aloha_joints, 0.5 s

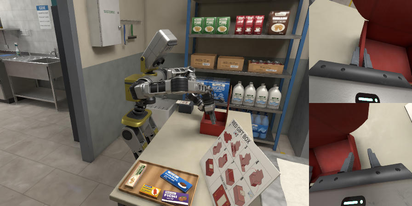R joints 109 19 -115 97 86 -66 79, 502 -54 126, 33 -1 -94, -2 -100 0, 41. L joints 90 55 -123 126 9 -64 104, 478 211 60, 80 -1 -60, -1 -100 1, 9. Torso joints 376. Base. Camera 543 -1261 700, -32 87 -36, 94 35 0
[1.567, 0.964, -2.143, 2.208, 0.164, -1.111, 1.821, 0.08, 1.897, 0.340, -2.003, 1.689, 1.501, -1.146, 1.382, 0.38, 0.376, 0.000, 0.000, 0.000]

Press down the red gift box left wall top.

[1.601, 0.967, -2.138, 2.214, 0.230, -1.107, 1.785, 0.30, 1.973, 0.762, -2.078, 1.911, 1.544, -1.173, 1.243, 0.46, 0.376, 0.000, 0.000, 0.000]
